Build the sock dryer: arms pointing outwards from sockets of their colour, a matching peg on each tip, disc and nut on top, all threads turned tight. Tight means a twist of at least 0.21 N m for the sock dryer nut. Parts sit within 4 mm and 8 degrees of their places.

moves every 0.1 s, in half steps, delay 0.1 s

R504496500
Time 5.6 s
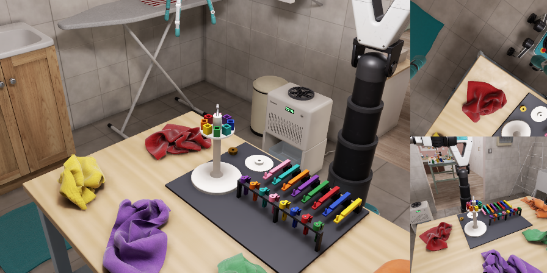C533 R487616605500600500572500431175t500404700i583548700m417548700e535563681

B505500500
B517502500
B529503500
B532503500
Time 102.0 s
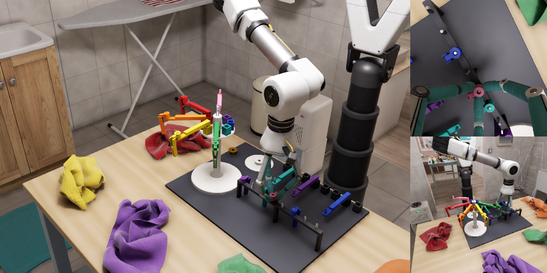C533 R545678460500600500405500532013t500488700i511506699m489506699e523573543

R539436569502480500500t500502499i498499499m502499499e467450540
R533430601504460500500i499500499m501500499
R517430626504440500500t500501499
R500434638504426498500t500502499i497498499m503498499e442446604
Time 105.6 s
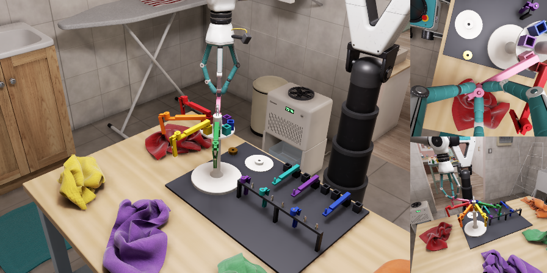C533 R513644536499599490411495454012t500489699i511507699m489507699e506556633

R504498498
Rm506497498
Ri496498499m505497498
Rt500502499i498499499m503499499
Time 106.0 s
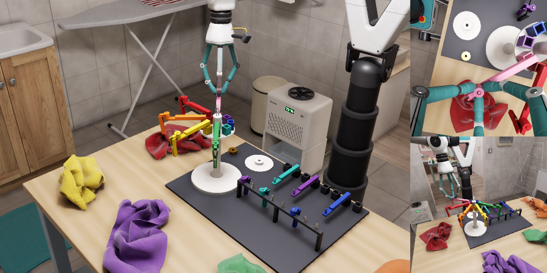C533 R513644536499599488411494454012t500489699i511507699m489507699e506557634

Rt500499500i499500500m500499500
Ri501500500m499500500
Rt500498500i501501500m499501500
Rt500498500i502501500m498501500
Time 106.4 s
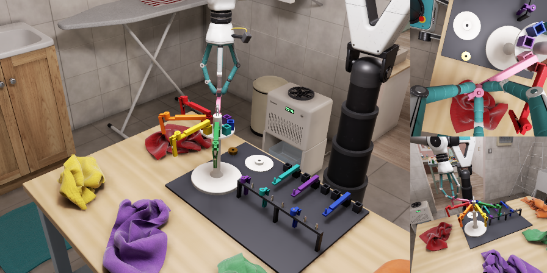C533 R513644536499599488411494454014t500487699i512507699m488507700e506557634

hold
Rt500498500
hold
Ri501500500
Rt500499500
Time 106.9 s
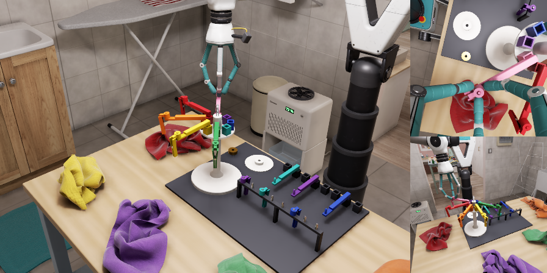C533 R513644536499599488411494454020t500484699i514508699m486508700e506557634

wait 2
R502492500t500494500i505503500m495503500
R502486500t500489500i510505500m490506500
R504472500t500485500i513507500m487508500
R508462499
R533454492
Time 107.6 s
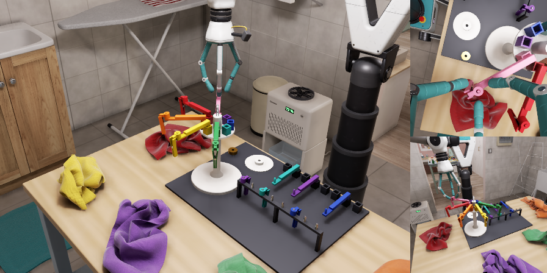C533 R513642536499599488411494454046t500470699i525514699m475515700e506556635

R561460482i502501500
R590496472502502500500
R603540465e483500435
R595584463506508498500e478516418
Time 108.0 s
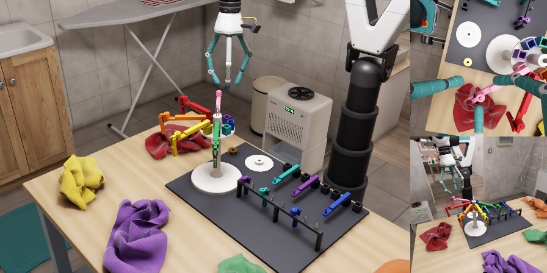C533 R521637534499599488411493454052t500468699i528516699m472516700e505554631

R579614464506512498500e481532404
R563632466510518497500e483552401
R550640468510520497500e487564405
R544642469510520497500e493572405
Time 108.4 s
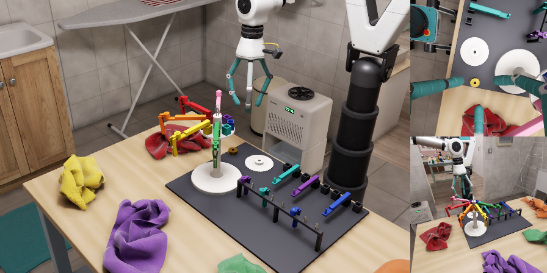C533 R535654528499600493408496460052t500468699i528516699m472516700e502558614

R538638471508518499500e500576412
R534624474506514498500e503568430
R527604480504510500500
R523580484
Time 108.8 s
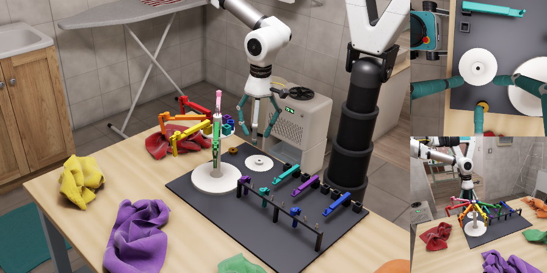C533 R542681523500600500404500471052t500468699i528516699m472516700e501572594

R517558489
R513534493
hold
R504504498
